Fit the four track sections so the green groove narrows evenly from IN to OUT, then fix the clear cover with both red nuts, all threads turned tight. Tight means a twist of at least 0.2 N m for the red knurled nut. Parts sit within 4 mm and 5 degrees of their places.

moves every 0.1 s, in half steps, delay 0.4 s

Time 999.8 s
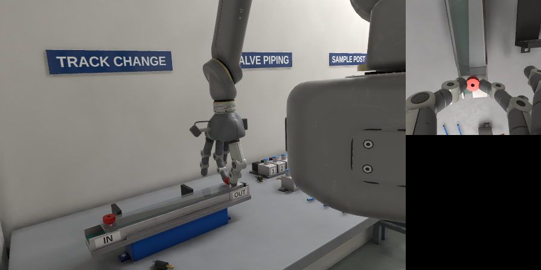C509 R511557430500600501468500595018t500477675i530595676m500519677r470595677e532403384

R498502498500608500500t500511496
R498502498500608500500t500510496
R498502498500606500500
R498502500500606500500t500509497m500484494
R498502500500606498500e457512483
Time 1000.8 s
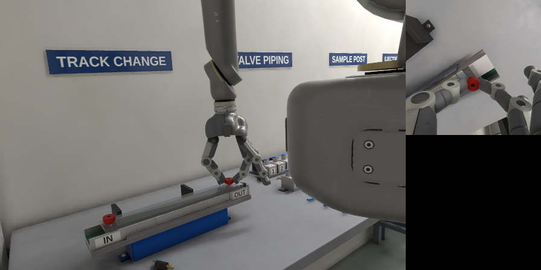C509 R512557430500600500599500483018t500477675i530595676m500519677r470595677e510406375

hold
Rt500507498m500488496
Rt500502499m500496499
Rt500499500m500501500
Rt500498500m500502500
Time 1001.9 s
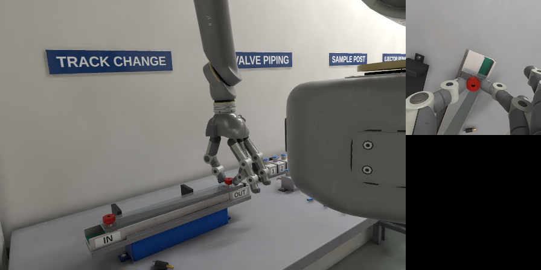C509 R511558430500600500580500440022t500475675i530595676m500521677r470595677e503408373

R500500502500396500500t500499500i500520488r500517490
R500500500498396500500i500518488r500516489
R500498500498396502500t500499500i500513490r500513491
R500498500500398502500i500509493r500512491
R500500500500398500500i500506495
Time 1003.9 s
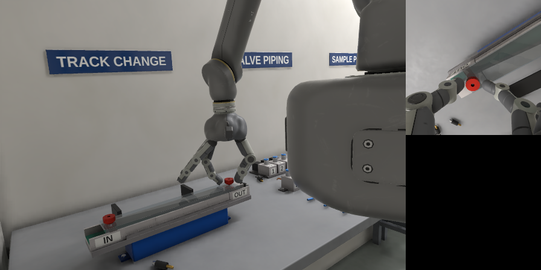C509 R511558430500600500400500494030t500472675i530624657m500526678r470622659e544405388

R500500500500540500500t500509497i500498501m500486495r500501499
R498500500500578500500t500517493i500495504m500475489r500497502e480494493
R500500500500598500500t500520492i500492507m500472487r500493505
R500498500500606500500i500493506m500474488r500492506
R500498500500606500500t500517493i500494504m500475489r500495504
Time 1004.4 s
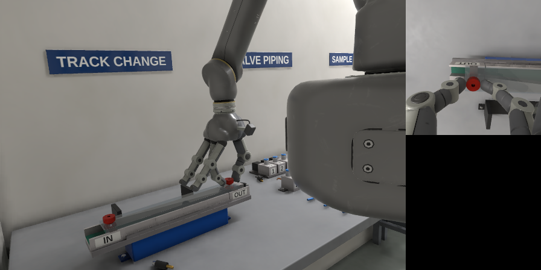C509 R511558430500600500413500450023t500475676i530624658m500522678r470622660e550407390

R500498500500606500500t500516494i500495504m500476490r500498501
R500498500500606500500i500497502m500477490
R500498500500606500500t500515494m500478491
R500498500500606498500r500503498
R500500500500604498500t500514495i500499501m500479492r500504497
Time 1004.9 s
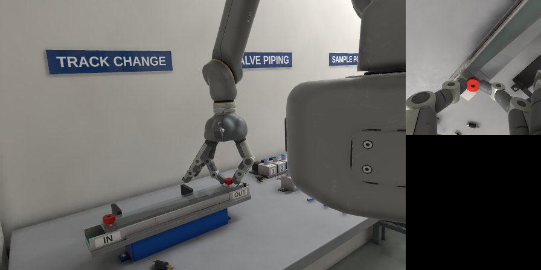C509 R511558430500600500409500541017t500478675i530609669m500518677r470608670e542405388

R500500500502606500500i500498501
R500498500502606500500i500499501m500480492
R500500500500606500500t500513495m500481492r500505497
R500500500500604500500t500512496m500482493
R500500500500604500500i500503498m500483494e465504486
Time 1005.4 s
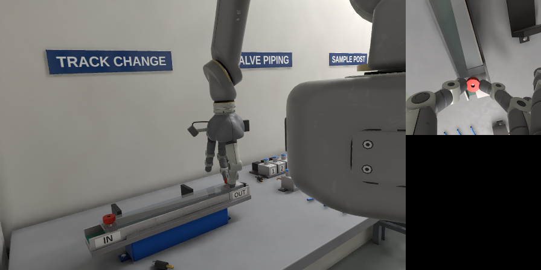C509 R511558430500600500488500599017t500478675i530608670m500518677r470604673e531404384

R500500500500606500500t500511496
R500500500500606500500m500484494
R498500500500606500500m500485494
R498500500500606500500t500510497
R498500500500604500500m500486495
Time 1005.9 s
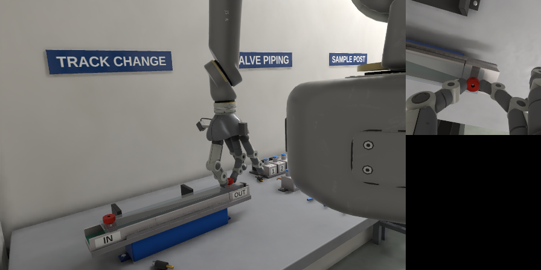C509 R512558430500600500578500563018t500478675i530605672m500518677r470607671e521404380

R500500500500604500500t500509497e459514483
R500500500500606500500
R500500500500606500500t500508497m500487495
R500500500500606498500
R500500500500602498500t500505498m500491497e455524481
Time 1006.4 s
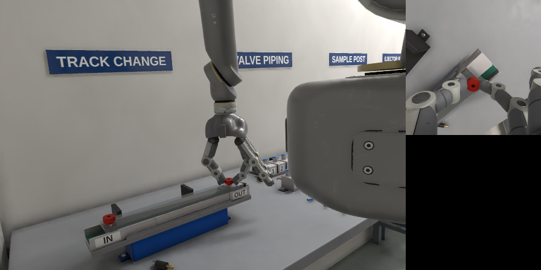C509 R511558430500600500594500466018t500478675i530605672m500519677r470608670e508407375

R500500500500584500500t500502499i500501500m500497499
R500500500500562500500t500499500m500501500
R500500500500534500500t500498500m500502500
Rt500496500i500500501m500503500
Rt500496500i500498502m500503500
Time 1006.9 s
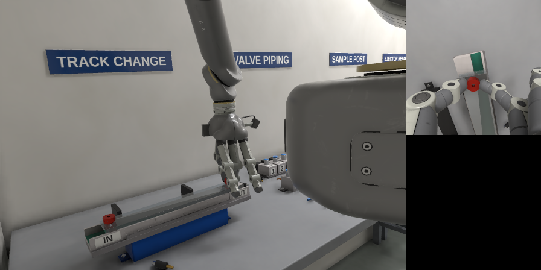C509 R511558430500600500524500403019t500478675i530605672m500520677r470608670e496412369

Ri500499501
R500500500500496500500i500509493m500502500r500508494
R500500498500476500500t500499500m500502500r500507495
R502500498500450500500t500499500i500515488r500513490
R502500500500424500500i500513490r500510492
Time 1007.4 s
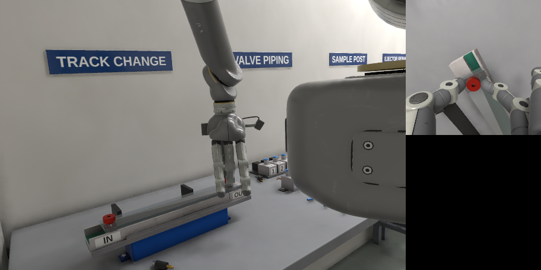C509 R511558430500600500502500400027t500473676i530604673m500524678r470608670e492414368

R500500500500406500500i500510492r500509492
R500500500500400500500r500506495
R500500500500398500500i500502498
R500500500500398500500e550480523
R500500500500398500500
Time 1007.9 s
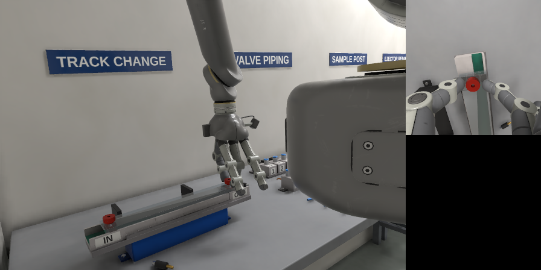C509 R511558430500600500545500411030t500472676i530621660m500526678r470619662e496412370

R502500498498398500500
R502500496498398500500t500502500
R500500500500398500500
R500500500500398500500
R500500500498398500500
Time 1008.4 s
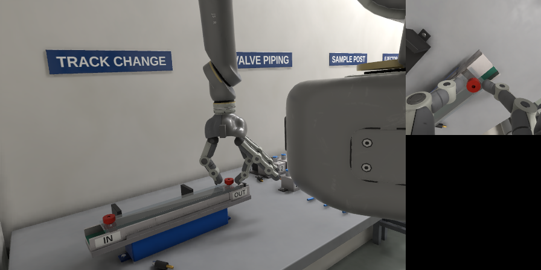C509 R511558430500600500599500488031t500471676i530624657m500526678r470625657e509406375

R500500500498400500500
R500500500500400500500
R500500500500398502500
R500500500500398500500t500499500
R500500500500400500500
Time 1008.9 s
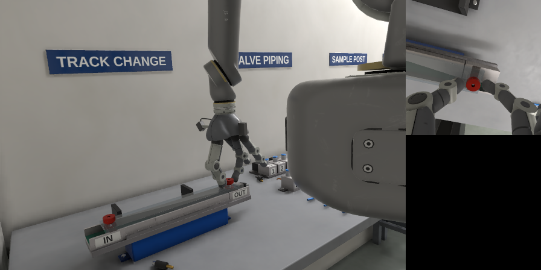C509 R511558430500600500564500576030t500472676i530624657m500526678r470625657e520404380

R498500498498400500500e545502517
R500500500498398500500
R502500502500398500500
R500500500500398500500
R498500498500398500500
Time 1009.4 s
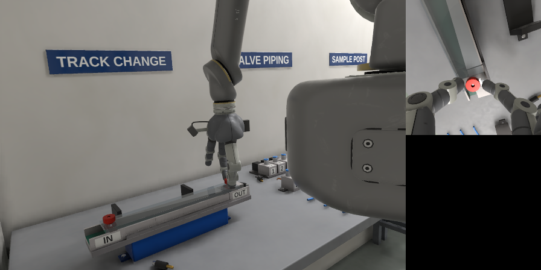C509 R511558430500600500472500596031t500472676i530624657m500526678r470625657e530403383

R500500500500400500500
R502500500500400500500t500505498i500499501m500493498r500499501
R500500500498402500500t500503500i500501500m500498500r500500499
R500500498498418500500t500504501m500497501
R500500500500444502500t500503501m500498501
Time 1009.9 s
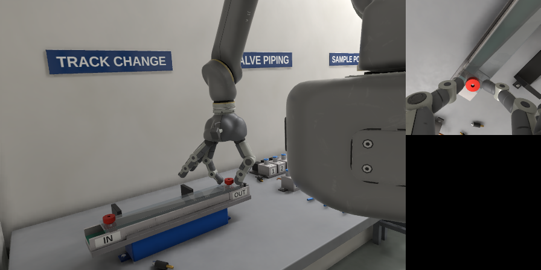C509 R511558430500600500405500530031t500471676i530624657m500526678r470625657e541405387

R500500500500492500500t500501500m500498500r500503497
R500500500500540500500t500511496i500498501m500484494r500502498
R498500500500578500500t500519492i500495504m500471487r500499501
R500500500500600500500t500522491i500492506m500468485r500495504
R500498500500606500500t500519492i500493505m500471487r500493505
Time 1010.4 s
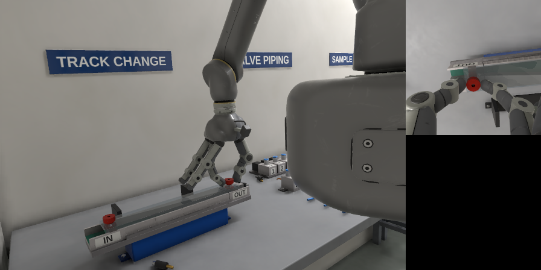C509 R511558430500600500408500460023t500475676i530623658m500522678r470620661e549407390

R500498500500606500500t500518493i500495503m500473488r500493505
R500498500500606500500t500517493i500499501m500475489r500496503
R500498500500608500500t500516494i500501499m500477490e467496486
R500498500500606500500t500515495m500478491r500501499
R500498500500606500500t500514495m500479491
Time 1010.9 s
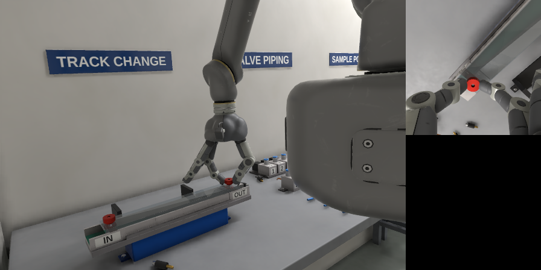C509 R511558430500600500408500540017t500478675i530609670m500519677r470611668e542405388

R500500500500606498500i500503498m500479492
R500500500500606498500t500513495m500481492r500497502
R500498500500606500500t500512496m500482493r500495503
R500498500502606500500m500483493
R500500500502606500500t500511496m500483494r500498501
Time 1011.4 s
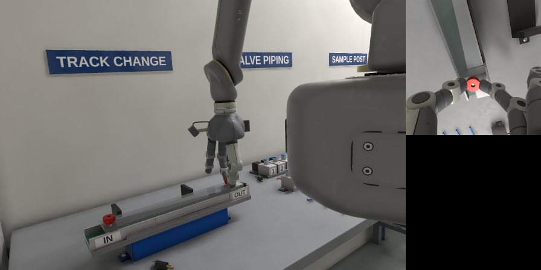C509 R511558430500600500487500599017t500478675i530603673m500519677r470608670e532404384

R500500500500606500500m500484494r500498501e465504486
R500500500500606500500t500510496m500485494r500498501
R500500500500606500500
R500500500500604498500t500509497m500486495r500498501
R500500500500606498500r500498501
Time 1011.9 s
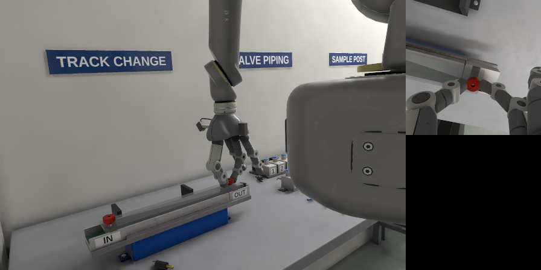C509 R511558430500600500578500563018t500478675i530604673m500519677r470603673e520404380

R500500500500606500500
R500500500500606500500m500486495r500498501e457514483
R500500500500606498500m500487495
R500500500500606498500
R500500500500606498500e455524479
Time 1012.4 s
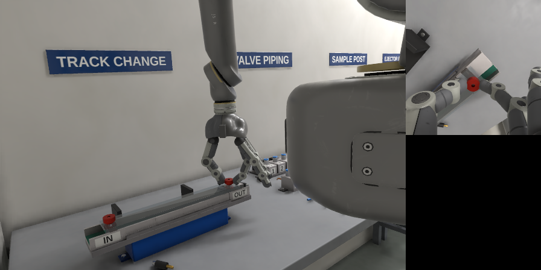C509 R511558430500600500594500467018t500478675i530604673m500519677r470601674e509407375

R500500500500604500500t500506498i500503498m500490497r500499500
R500500500500586500500t500502499i500501499m500497499
R500500500500562498500t500499500i500501500m500501500r500501500
R500500500500534498500t500498500m500502500
Rt500496500i500502499m500503500
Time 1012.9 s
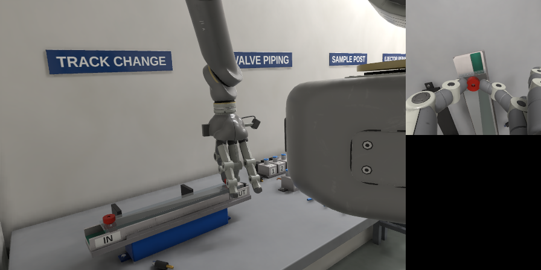C509 R511558430500600500521500402018t500478675i530604673m500520678r470599675e496412370

Rt500496500m500503500
Rt500497500i500501500m500503500r500501499
R500500498500496500500i500505497r500507496
R500500498500476500500
R500500500500450500500i500505497r500505497
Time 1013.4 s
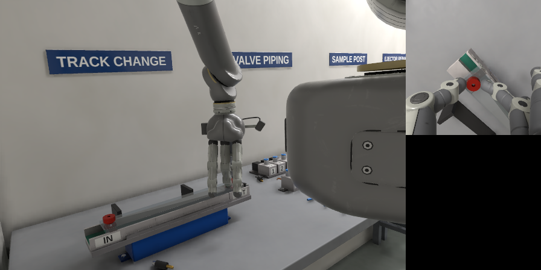C509 R511558430500600500481500402024t500475675i530605672m500523678r470600675e489416366

R502500500500422500500
R502500500500402500500
R502500500500394500500
R500500500500394500500m500501500e554474525
R500500500498394500500i500503498r500503498
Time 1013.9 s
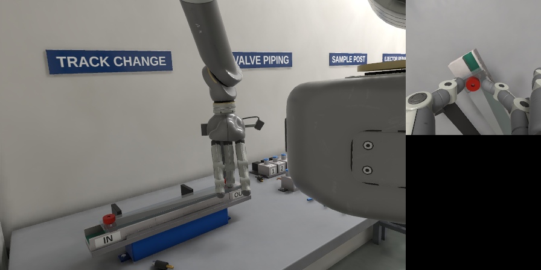C509 R511558430500600500508500400028t500473675i530609670m500525678r470606671e491415367

R500500500498394500500
R500500500500394502500
R502500496500392502500
R503500490498392500500t500506499
R503500488498392498500t500507499i500501499r500502499
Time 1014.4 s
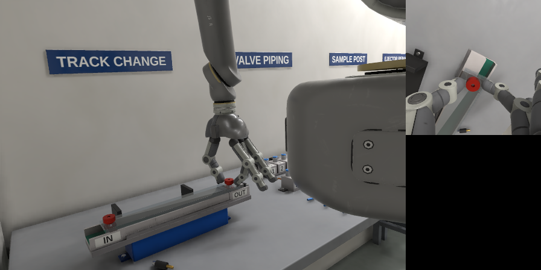C509 R512558430501600500589499454031t500471676i530611668m500525678r470608670e504408373

R500500498498394500500t500503499i500504497r500505496
R500502502498394500500t500500499i500506495r500509493
R500500502500394500500t500499500i500505496m500501500r500509493
R500500498500394500500t500498501i500505496r500509493
R500500498500394500500i500505496r500506495
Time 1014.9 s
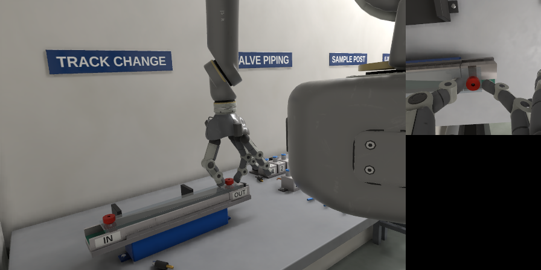C509 R511558430500600500585500553029t500473676i530612667m500525678r470611668e516405378

R500500500500394500500e547500517
R500500500498396500500i500505496r500502498
R500500500498396500500i500505496
R500500500500394500500i500505496r500501499
R500500500500394500500i500505496r500501499
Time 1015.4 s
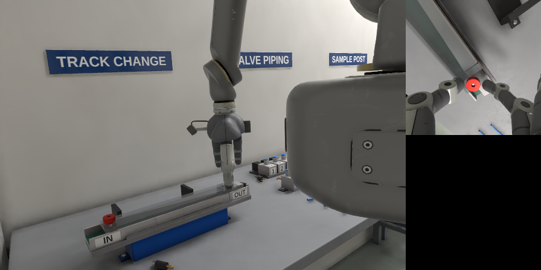C509 R511558430500600500499500600031t500472676i530617664m500526678r470622659e527403382

R500500500500394500500r500501499
R500500500500396500500t500501500
R500500500500396500500t500505498i500501499m500494498r500499501
R500500500500398500500t500506498i500499501m500492498r500495505
R500500498498414500500t500506498i500498502m500491498r500493506
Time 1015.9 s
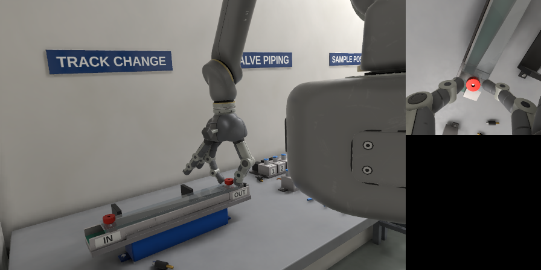C509 R511558430500600500414500551031t500471676i530623659m500526678r470624657e539404386

R500500498498440500500t500503501i500503497m500503502r500502499
R500500500500490500500t500506499i500502498m500491498r500502498
R500500500500540500500t500516494i500499501m500475489r500497502
R498500500500578500500t500525488i500492506m500461479r500492506
R500500500500600500500t500524489m500465481
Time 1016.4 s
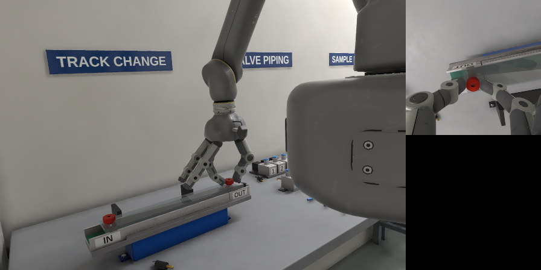C509 R511558430500600500407500464021t500476675i530621660m500520676r470619662e548406389

R500498500500608500500t500524490i500492506m500465483r500492506
R500498500500608500500i500492505m500466483r500492505
R500498500502608500500t500523490i500492505r500492505
R500498500502608500500t500522491i500492505m500467484r500492505e465494486
R500498502500606500500t500521491i500492505m500468484r500492505
